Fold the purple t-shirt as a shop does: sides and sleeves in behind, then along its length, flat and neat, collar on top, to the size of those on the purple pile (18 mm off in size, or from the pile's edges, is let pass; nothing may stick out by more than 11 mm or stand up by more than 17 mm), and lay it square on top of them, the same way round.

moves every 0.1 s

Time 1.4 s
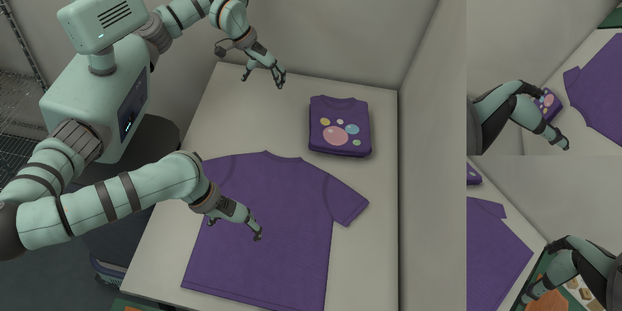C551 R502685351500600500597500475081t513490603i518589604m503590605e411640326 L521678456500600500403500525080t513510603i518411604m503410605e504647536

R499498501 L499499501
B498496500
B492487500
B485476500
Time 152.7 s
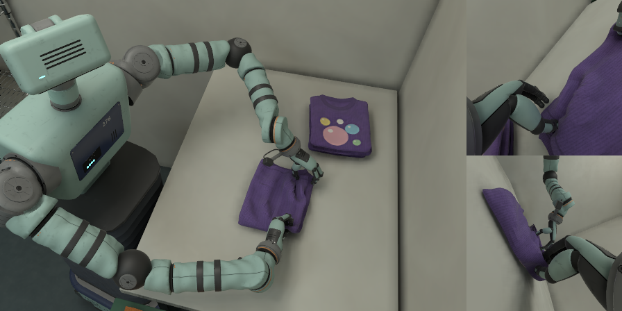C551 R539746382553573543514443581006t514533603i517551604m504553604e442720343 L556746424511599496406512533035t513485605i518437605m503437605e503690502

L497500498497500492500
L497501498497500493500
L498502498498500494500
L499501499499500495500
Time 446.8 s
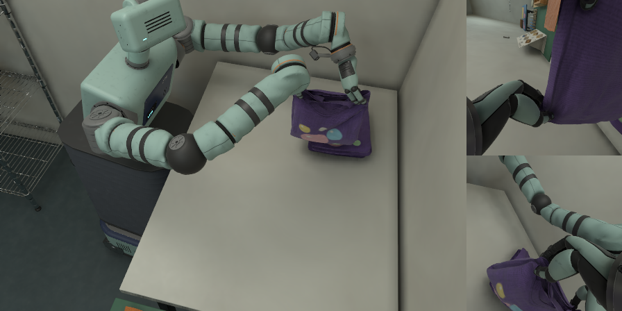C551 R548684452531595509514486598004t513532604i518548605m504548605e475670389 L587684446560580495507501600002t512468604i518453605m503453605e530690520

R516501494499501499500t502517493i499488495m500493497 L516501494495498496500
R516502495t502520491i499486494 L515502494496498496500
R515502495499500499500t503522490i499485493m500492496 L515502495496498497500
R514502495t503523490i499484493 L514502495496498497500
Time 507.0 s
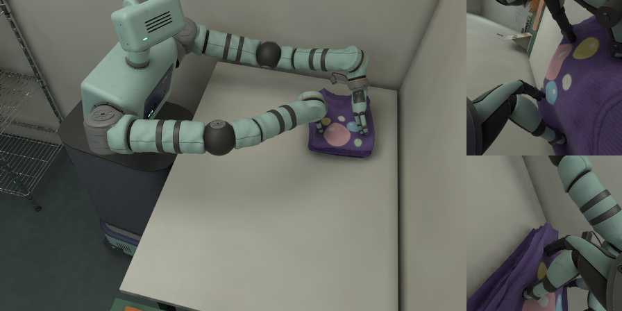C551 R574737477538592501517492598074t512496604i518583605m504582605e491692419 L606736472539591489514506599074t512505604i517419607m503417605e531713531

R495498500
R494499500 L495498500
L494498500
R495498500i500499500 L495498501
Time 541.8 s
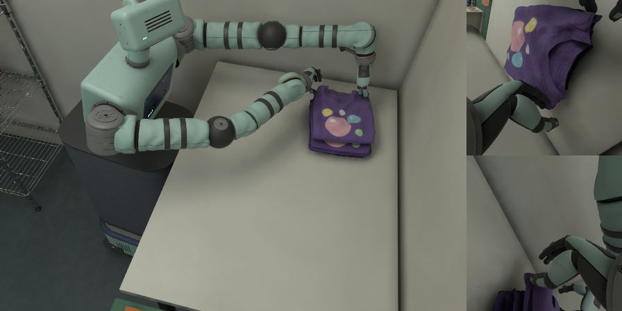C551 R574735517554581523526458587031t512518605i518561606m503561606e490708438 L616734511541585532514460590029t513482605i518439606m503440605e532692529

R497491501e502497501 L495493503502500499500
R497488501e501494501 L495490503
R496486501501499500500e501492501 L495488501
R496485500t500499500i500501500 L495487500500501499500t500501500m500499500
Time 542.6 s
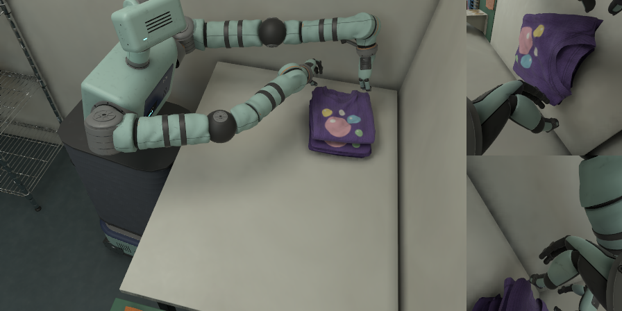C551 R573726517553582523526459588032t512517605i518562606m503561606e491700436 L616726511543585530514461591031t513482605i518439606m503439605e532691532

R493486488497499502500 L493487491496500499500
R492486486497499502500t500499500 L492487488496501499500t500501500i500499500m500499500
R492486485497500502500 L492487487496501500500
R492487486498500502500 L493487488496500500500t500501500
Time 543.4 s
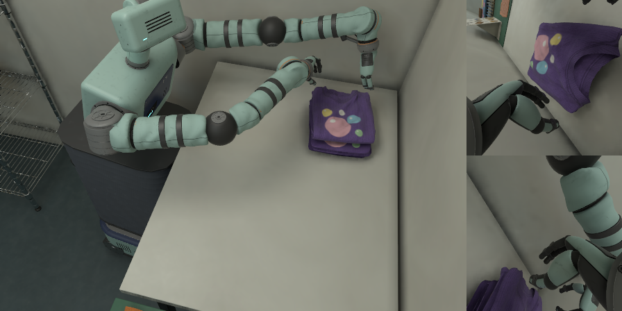C551 R570719509549585518527465590033t512516605i518562606m503562606e492693428 L614719504544587523514468594033t512484605i518438606m503438605e532690532

hold
hold
L494499499
Le500503504
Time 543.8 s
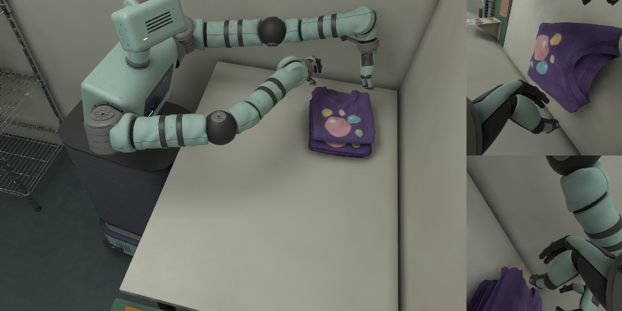C551 R570719509549585518527466590033t512516605i518562606m503562606e492693428 L614719504544587523514468594033t512484605i518438606m503438605e532691532

hold
hold
L495498500
hold
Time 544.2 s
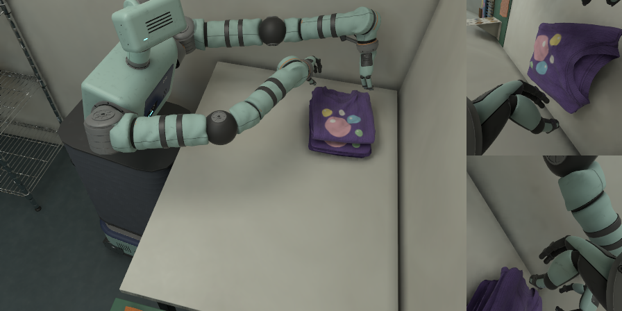C551 R570719509549585518527466590033t512516605i518562606m503562606e492693428 L614719504544587523514468594033t512484605i518438606m503438605e532692534

R498498498501500500500t500501500
R499498495
R500497492502500499500
R500497491
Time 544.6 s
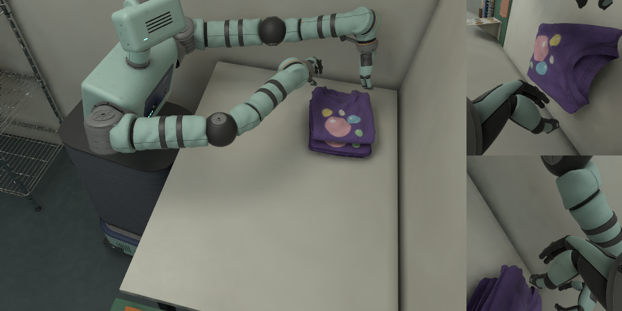C551 R570718507549585519527464589033t512517605i518562606m503562606e492693426 L613719505544587523514468594033t512484605i518438606m503438605e532692534

R500497490502501500500
R500497489502501500500t500499500
R501497489503500500500
R501497488503500500500
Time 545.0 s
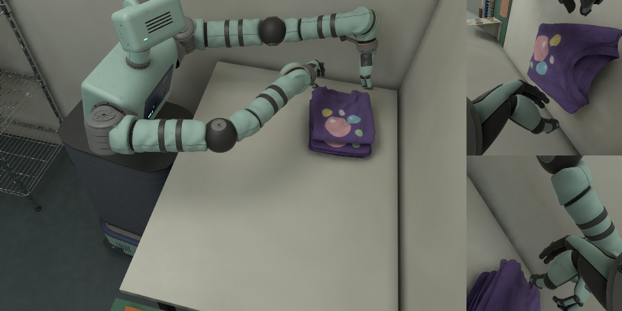C551 R572718503550584522527461588033t512516605i518562606m503562606e492695423 L613719504544587523514468594033t512484605i518438606m503438605e532692534

R501497486503501500500i500501500
R502498486503501499500
R502498485503501499500t500499500m500501500
R502497484503501500500
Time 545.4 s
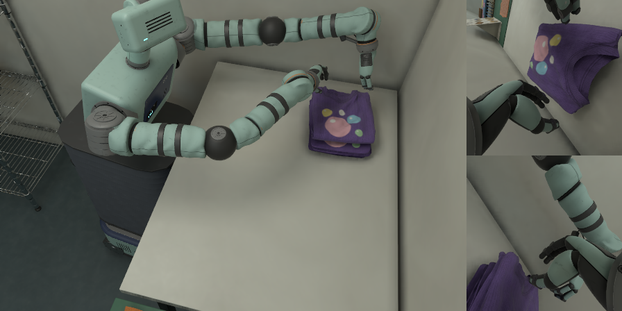C551 R574717497550583525528457586034t512516605i518563606m503563606e491697418 L613719504544587523514468594033t512484605i518438606m503438605e532692534

R502497484504500500500
R502498483504501500500
R503498483504501500500t501499500i500501500m500501500
R503498483504501499500
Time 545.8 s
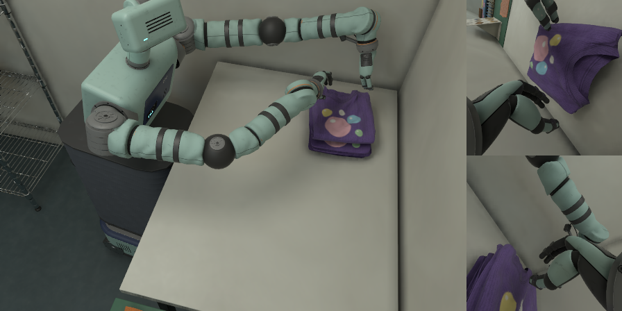C551 R576717490550581529529452583035t512515605i518563606m503563606e490700414 L613719504544587523514468594033t512484605i518438606m503438605e532692534

R503498482504501499500t500499500i500501500
R503498481504501500500t500499500
R503498481505501500500t500499500i500501500m500501500
R503499481505501500500t500499500
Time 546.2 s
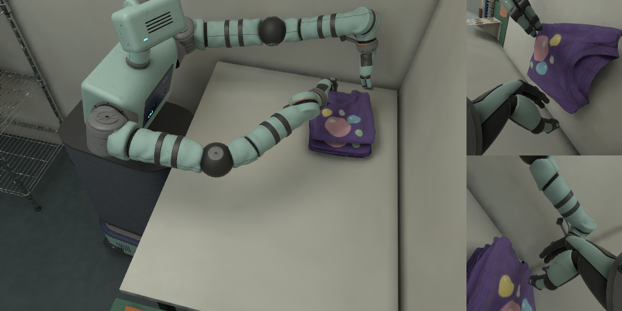C551 R578717483551579533530448580037t513515605i518564606m503564606e489704409 L613719504544587523514468594033t512484605i518438606m503438605e532692534

R503499481504501499500t500498500i500501500
R504498481504501499500t500499500m500501499
R504499480504501500500t500499500i500501500
R504499479505501500500t500499500
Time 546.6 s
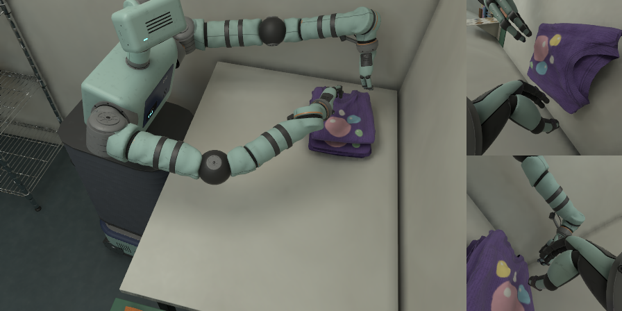C551 R581717474552577538531442575039t513513605i518565606m503565605e488707406 L613719504544587523514468594033t512484605i518438606m503438605e532692534

R505500478505501499500i500501500m500501500
R505501478505501499500t500499500
R505501478505501500500t500499500i499501500m500501500
R506502479504501500500
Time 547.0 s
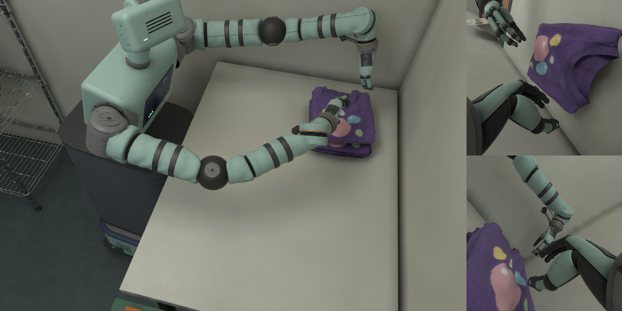C551 R584718465553573543532436570041t513512605i518566606m503566605e487711405 L613719504544587523514468594033t512484605i518438606m503438605e532692534

R505502480504501499500t500499500i500501500m500501500
R504503482504501499500i500501500
R503504483504501500500t500499500i500501500m500501500
R502504485504501500500i500501500
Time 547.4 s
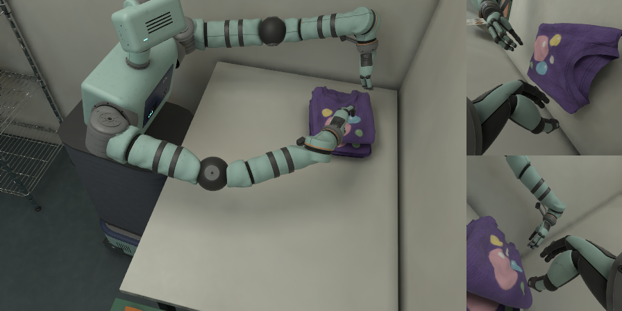C551 R587720457553570547532432566043t512512605i518567606m503567605e487713406 L613719504544587523514468594033t512484605i518438606m503438605e532692534

R500503488504501500500t500499500i500501500m500501500
R499503491504501500500
R497506493503501500500
R497510494502501499500
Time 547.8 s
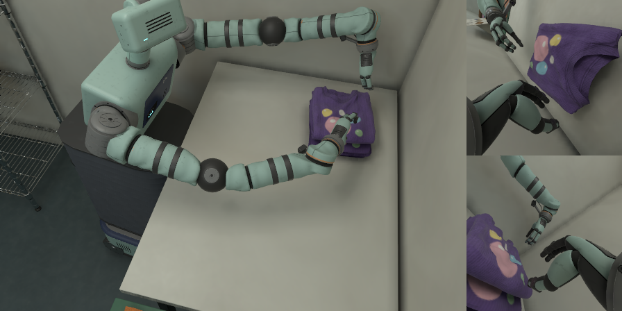C551 R588723453554568550533428561044t512511605i518568606m503568605e486715406 L613719504544587523514468594033t512484605i518438606m503438605e532692534

R497512495502501499500
R496514497
R497513499501500500500
R497512501501500500500
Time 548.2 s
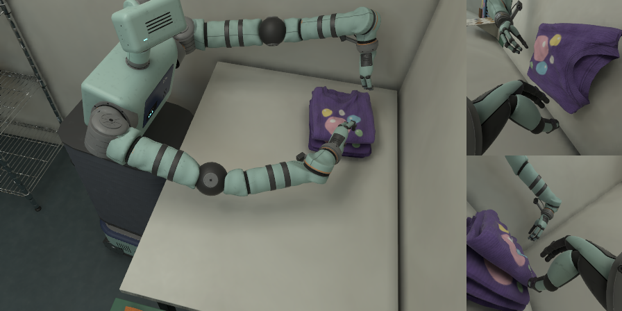C551 R588729451555566551533427559044t512511605i518568606m503568605e486719406 L613719504544587523514468594033t512484605i518438606m503438605e532692534

R497510502501500500500t500501500i500499500m500499500
R497509503
R497507504501500499500t500503500
R497506504t500501500i500499500m500499500
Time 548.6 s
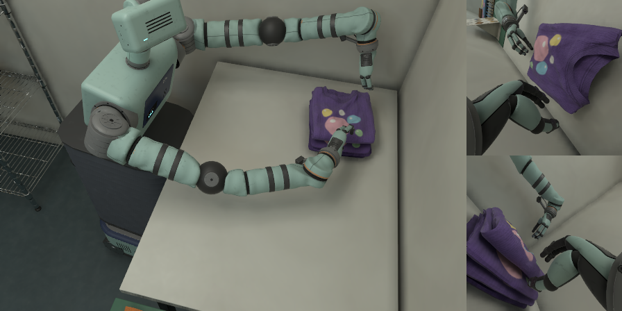C551 R588734452555565552533426558043t512512605i518567606m503567605e486721409 L613719504544587523514468594033t512484605i518438606m503438605e532692534

R497504503
hold
hold
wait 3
R496497500
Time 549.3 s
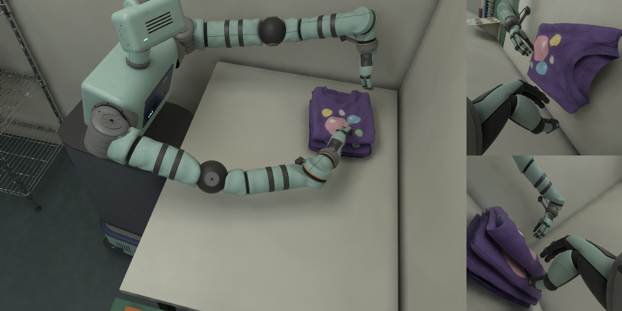C551 R588736453555565552532425558041t512512605i518566606m503567605e486722410 L613719504544587523514468594033t512484605i518438606m503438605e532692534

hold
hold
R497498501t500501500i500499500
R497498501501500499500i500498500m500498500
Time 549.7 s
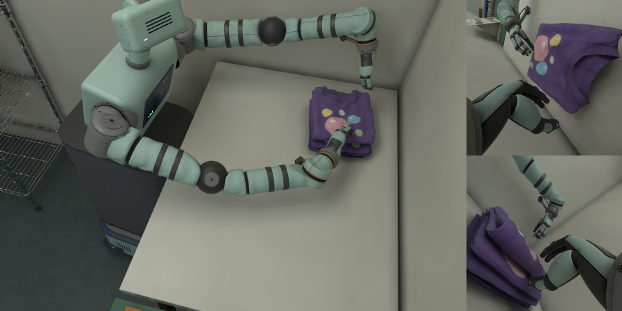C551 R588736454555565553532425558041t512513605i518566606m503566605e486722410 L613719504544587523514468594033t512484605i518438606m503438605e532692534

R496498501502500499500t500504500i500497500m500499500
R496499501502500499500t500502500m500498500
R496499501502500499500t500503500i500497500
R496499501503501498500t500505499i500496499m500498500
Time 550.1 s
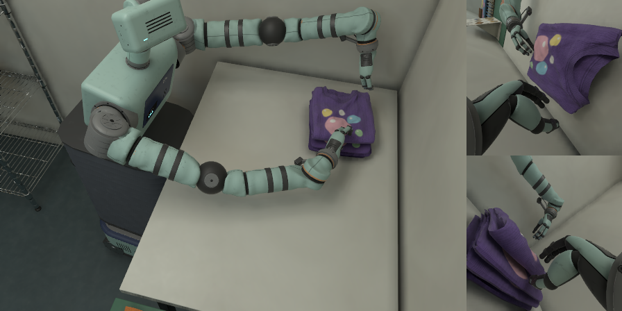C551 R588736454556562555531423556035t513516605i518563606m503564605e485724410 L613719504544587523514468594033t512484605i518438606m503438605e532692534

R496499502503501498500t500501500i500499500m501500500
R497500502503500498500t500504499i500497499m500498500
R497500503503500498500t500500501i500499500
R496499503503500499500t500502500m500499500
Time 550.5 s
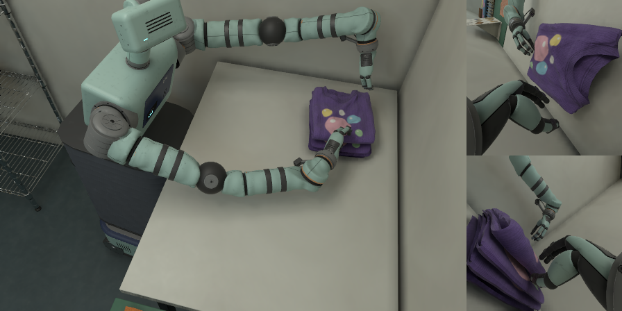C551 R588737455558558557529420552030t513518605i517560605m503563605e485726411 L613719504544587523514468594033t512484605i518438606m503438605e532692534

R496499503t500505499i500497500m500499500
R496500503t500504500m500496500
R497499503t500503500i500496500
R497499503499500500500t500502500i500497500m500495500
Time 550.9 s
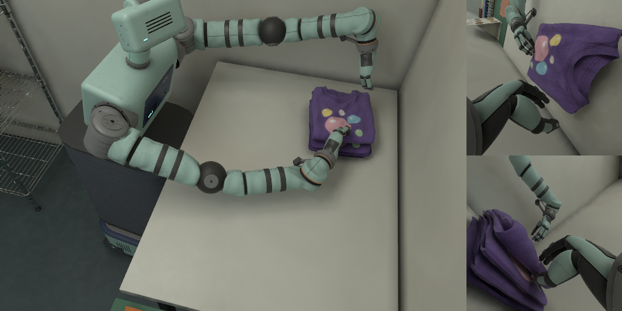C551 R588737457558557558529419551023t513522604i517557605m503559605e485726412 L613719504544587523514468594033t512484605i518438606m503438605e532692534

R497499503498500500500t500503500i500497500m500496500
R496499502498500501500t500503500i500496500m500496500
R496498502t500503500m500496500
R497498502t500501500i501500500m500499500
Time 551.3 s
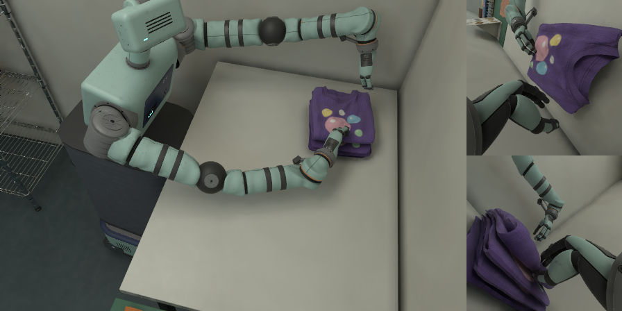C551 R588738458558559556530421553015t513525604i517553605m503554605e485726412 L613719504544587523514468594033t512484605i518438606m503438605e532692534

Rt500505499i500497500m500498500
Rt500506498i500497499
R497497500499500500500
Rt500504499i500497499m500498499
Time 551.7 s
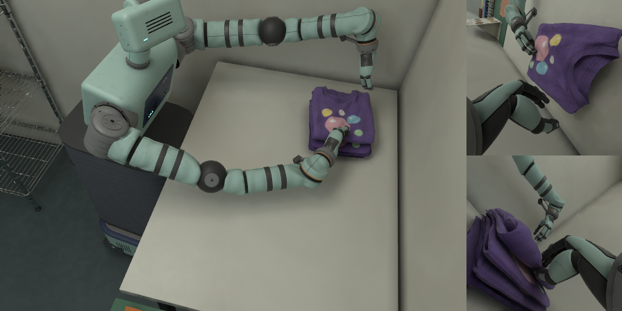C551 R588738458557560556530421554008t513531603i518550604m503553605e485726413 L613719504544587523514468594033t512484605i518438606m503438605e532692534

R496498499
Ri500499500
hold
R497497500i500499500
hold
hold
Rm500499500
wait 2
Ri500499500
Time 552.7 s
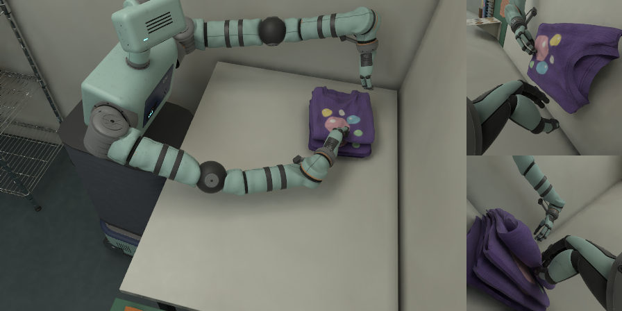C551 R588738458557560556530421554005t513532603i518549605m503551604e485726412 L613719504544587523514468594033t512484605i518438606m503438605e532692534

Rt500501500
hold
Rt500502500i500498499
R496498498
hold
R496498497m500499500
R496497496
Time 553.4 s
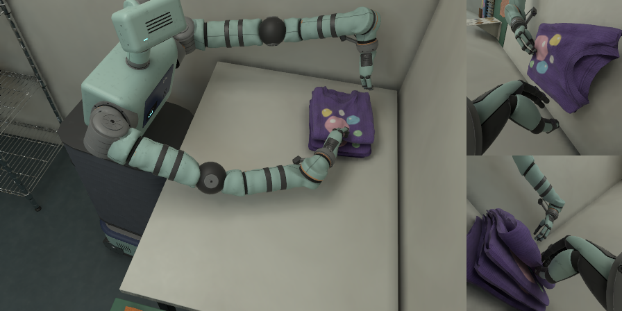C551 R587738458557560556530421554004t513533603i518548604m503551604e485726412 L613719504544587523514468594033t512484605i518438606m503438605e532692534

R495497496
R495498496
R495498496
R495498495
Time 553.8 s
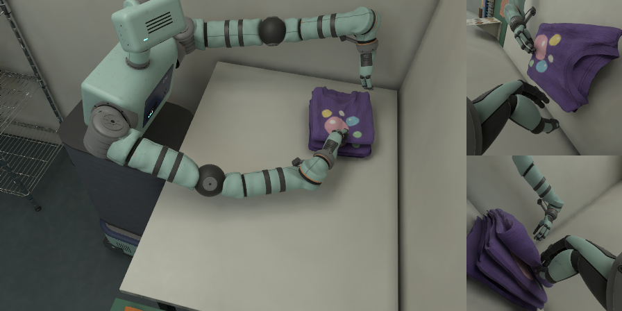C551 R587738456557560556530421554004t513533603i518548604m503550604e484727410 L613719504544587523514468594033t512484605i518438606m503438605e532692534

R495498495
R495498496
R496497496
R496497496
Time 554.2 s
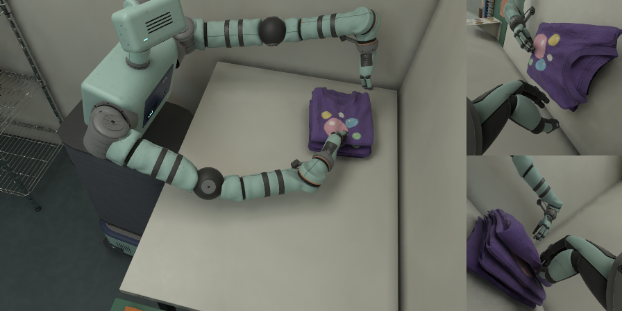C551 R586738454557560556530421554004t513533603i518548604m503550604e483728408 L613719504544587523514468594033t512484605i518438606m503438605e532692534

hold
R496498498
hold
hold
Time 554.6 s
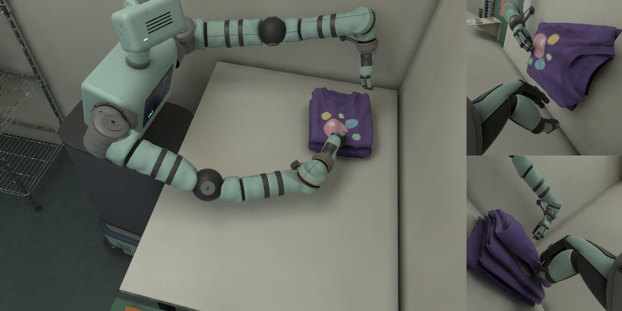C551 R586738453557560556530421554004t513533603i518548604m503550604e483728407 L613719504544587523514468594033t512484605i518438606m503438605e532692534

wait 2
R497497498
hold
R497497497
R497497497
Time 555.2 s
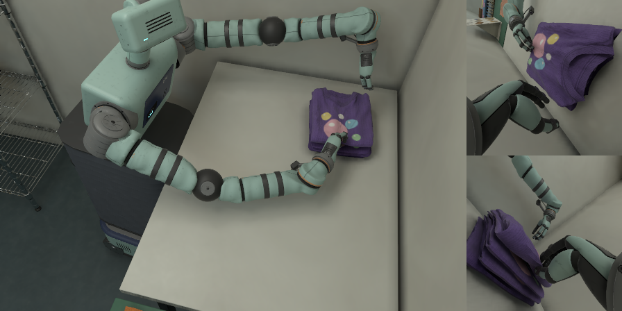C551 R585738452557560556530421554004t513533603i518548604m503550604e483728407 L613719504544587523514468594033t512484605i518438606m503438605e532692534

R497497497
hold
R496497498
hold
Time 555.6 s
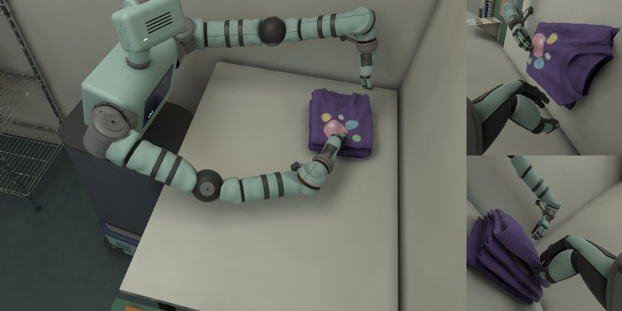C551 R585737451557560556530421554004t513533603i518548604m503550604e482728406 L613719504544587523514468594033t512484605i518438606m503438605e532692534

hold
hold
hold
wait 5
L496498501499498500500t500499500i500501500m500501500
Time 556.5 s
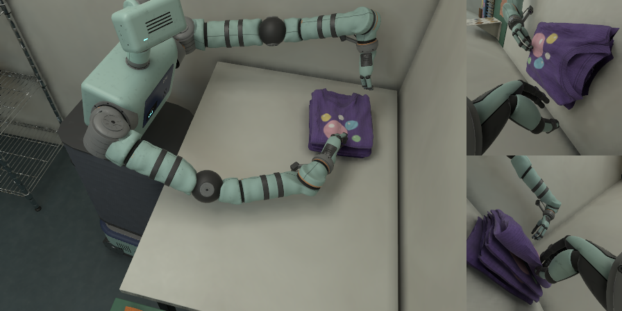C551 R585737451557560556530421554004t513533603i518548604m503550604e482728406 L613719504544587523513469594033t512484605i518438606m503438605e532692534

L497498502498495501500t500498500i500502500
L497499504498493502500m500502500
L497499504498492502500t500498500i500502500m500502500
L497499504498491502500
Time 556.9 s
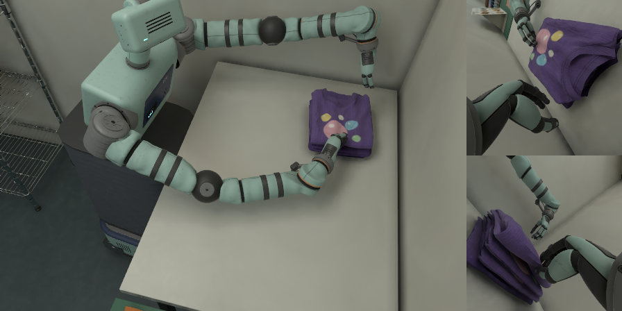C551 R585737451557560556530421554004t513533603i518548604m503550604e482728406 L614719506539589524504472596029t513482605i518440606m503440605e532692535

L497499504498490502500i500502500
L497500505498489502500t500499500i500501500m500501500
L497500506498488502500i500502500
L497501506497487503500t500498500i500501500m500502500
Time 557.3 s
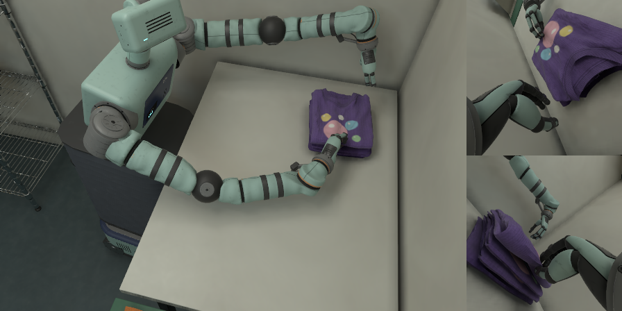C551 R585737451557560556530421554004t513533603i518548604m503550604e482728406 L614720509531591528488475596027t513481605i518442606m503441605e532693537

L498502505497486503500t500498500i500502500m500502500
L498502505497486503500t500495499i500504499
L498502505496485503500t500498500i500502500m500502500
L497503505496485503500t500496499i500503499
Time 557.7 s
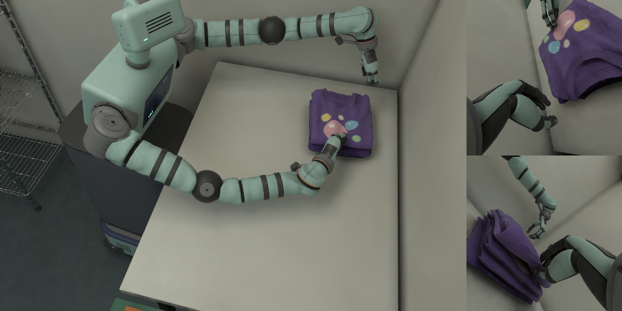C551 R585737451557560556530421554004t513533603i518548604m503550604e482728406 L614722511520594528468479592021t513478604i518445605m503443605e532694538

L497503504497485504500t500499500i500501500m500502500
L498504504497484504500t500497499i500502499
L498504503496484503500t500499500i500500501m500502500
L498505503496484503500t500498500i500501500m500501500
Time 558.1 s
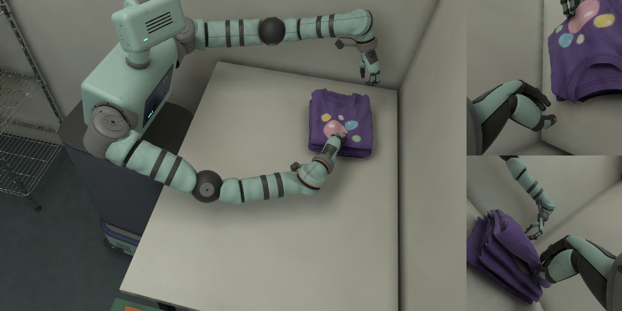C551 R585737451557560556530421554004t513533603i518548604m503550604e482728406 L614724512508596526448482583017t513475604i518446605m503445605e532696540

L498505503496484504500t500494499i499504499m500502499
L497506502497485504500t500501500i500501500m500501500
L497506501497485503500t500498500i500503500m500502500
L497506501497487503500t500501501i500499501
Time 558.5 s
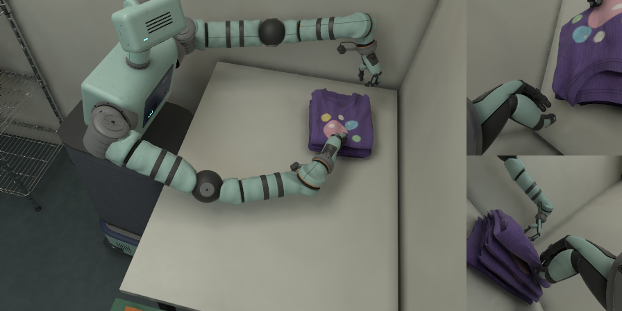C551 R585737451557560556530421554004t513533603i518548604m503550604e482728406 L614728513497598522431482570013t513473604i518449605m504447605e532697540

L497506501497489502500t500498500i500501500
L497507500498491502500t500501500i500499500
L497509500499492502500t500501500
L497510500499493501500
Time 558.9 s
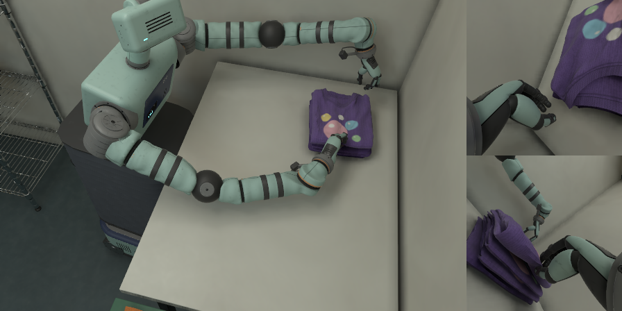C551 R585737451557560556530421554004t513533603i518548604m503550604e482728406 L614732513491598518422481560013t513474604i518448605m504447605e532699540

L497510500499494501500
L497509500498495501500
L496508499499496501500
L496507499499496501500
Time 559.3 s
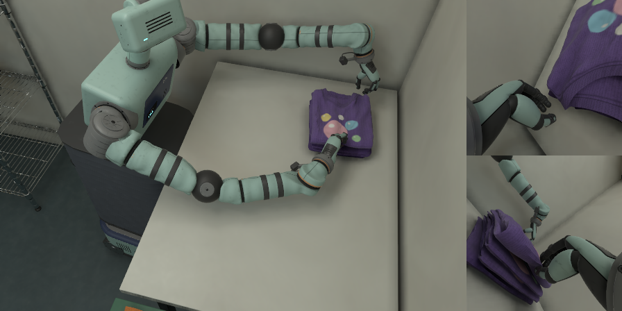C551 R585737451557560556530421554004t513533603i518548604m503550604e482728406 L614737513487598515419481555013t513474604i518448605m504447605e532702541

L497505499499497500500
L497502499
L496500500500499500500
hold
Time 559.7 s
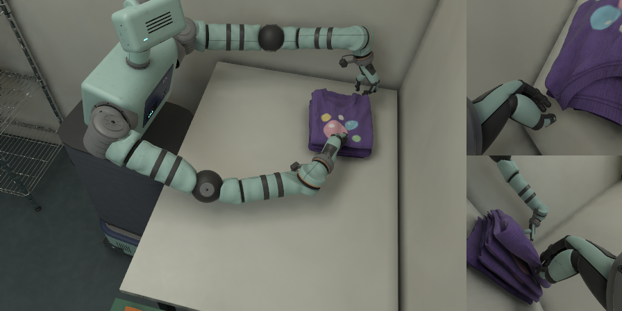C551 R585737451557560556530421554004t513533603i518548604m503550604e482728406 L614739513487598514417481553013t513474604i518448605m504447605e532703541

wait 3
L497497500
L498497500
hold
hold
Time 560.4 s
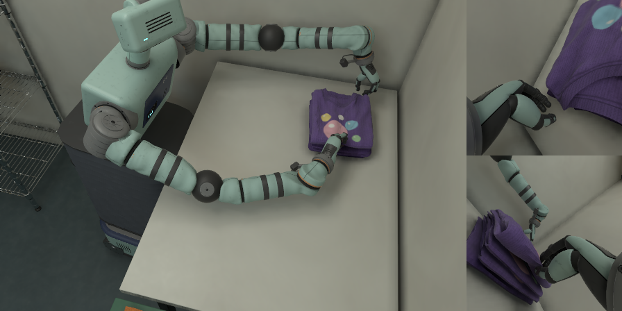C551 R585737451557560556530421554004t513533603i518548604m503550604e482728406 L615738513487598514417481553013t513474604i518448605m504447605e532702540

hold
hold
L495498500t500502500i500498500m500498500
L494497500t500503500i500497500m500497500
L494496500
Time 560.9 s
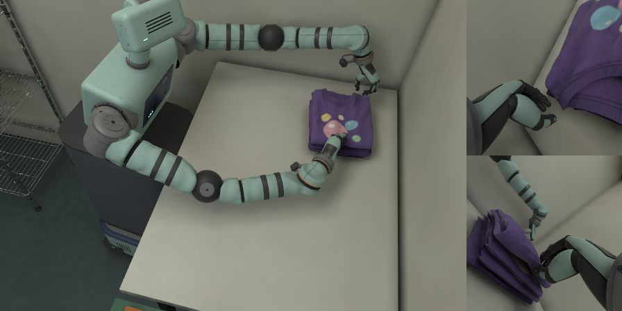C551 R585737451557560556530421554004t513533603i518548604m503550604e482728406 L614738513487598514417481553016t513475604i518446605m504446605e532703542

L493496500t500503500i500497500m500497500
L493496500501500501500t500503500i500497500
L493496499t500503500i500497500m500497500e500496499
L493496498t500504500i500497500m500497500e500497500
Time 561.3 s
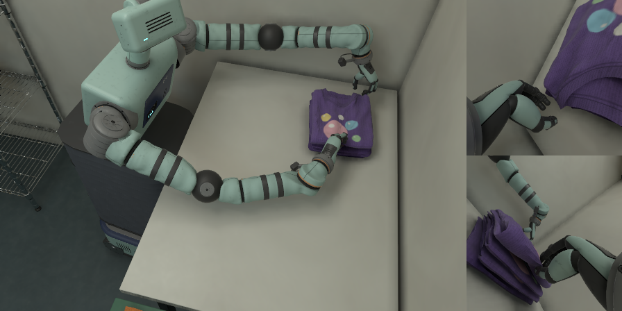C551 R585737451557560556530421554004t513533603i518548604m503550604e482728406 L613737513486598515417480553023t513478604i518443605m503443605e532704544

L493496499m500497500
L493497499501500501500t500503500i500497500m500497500
L494498498
R498498499 L494498496t500502500
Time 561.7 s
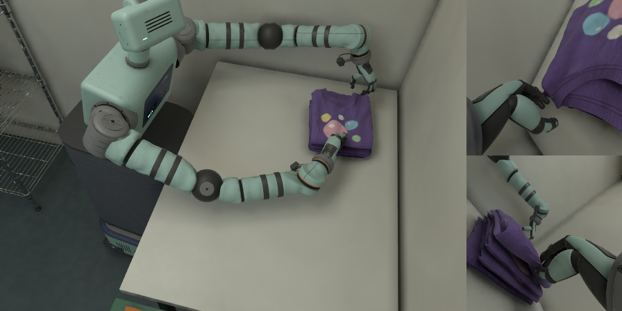C551 R585737451557560556530421554004t513533603i518548604m503550604e482728406 L611737513485598516418479552030t512482604i518439605m503439605e532704545

L494498496i500499500m500499500
L494498496i500499500
L495498496500500501500t500501500i500499500m500499500
L495497495
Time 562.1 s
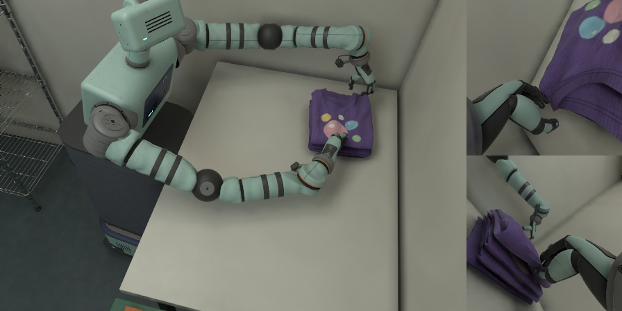C551 R585737451557560556530421554004t513533603i518548604m503550604e482728406 L610737511484597516418478552032t512483604i518438605m503438605e532705545

L495497495i500499500m500499500
L496498496
L497498497
hold
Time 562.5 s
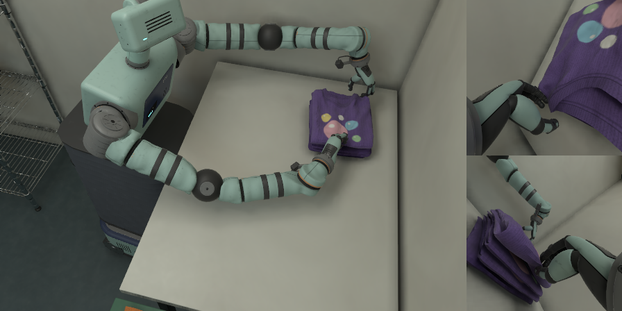C551 R585738451557560556530421554004t513533603i518548604m503550604e482728406 L609737509484597516418478552033t512483604i518437605m503437605e532705545

hold
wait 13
R497498500501500500500 L497498500501500500500
R497497500502500499500t500499500i500500501m500501500 L498498501t500501500
R497497499t500494501i500504501m500504501 L499498502
